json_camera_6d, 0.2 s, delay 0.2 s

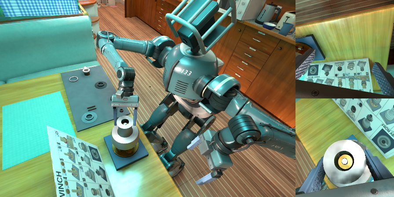R -99 105 702, -4 99 14, -99 -3 -11, 70. L 163 220 548, -42 67 61, 6 69 -72, 110. Base. Camera 772, 9 -73 -68
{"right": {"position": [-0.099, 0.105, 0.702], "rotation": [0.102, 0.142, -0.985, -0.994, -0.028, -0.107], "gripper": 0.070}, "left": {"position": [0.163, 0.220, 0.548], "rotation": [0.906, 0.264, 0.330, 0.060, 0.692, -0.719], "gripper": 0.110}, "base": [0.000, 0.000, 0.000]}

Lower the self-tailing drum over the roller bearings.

{"right": {"position": [-0.099, 0.110, 0.708], "rotation": [0.102, 0.139, -0.985, -0.994, -0.029, -0.107], "gripper": 0.060}, "left": {"position": [0.163, 0.220, 0.548], "rotation": [0.906, 0.264, 0.330, 0.060, 0.692, -0.719], "gripper": 0.110}, "base": [0.000, 0.000, 0.000]}
